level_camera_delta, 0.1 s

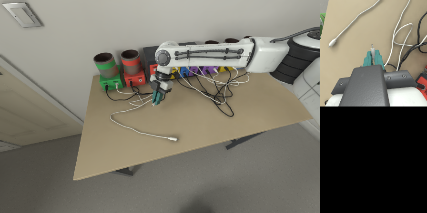R -19 414 330, -24 93 -27, -74 1 67, 11. Base. Head -14 54. Camera 495, 0 81 58, 100 0 0

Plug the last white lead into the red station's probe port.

R491500514501536500489 B500500500 E499500
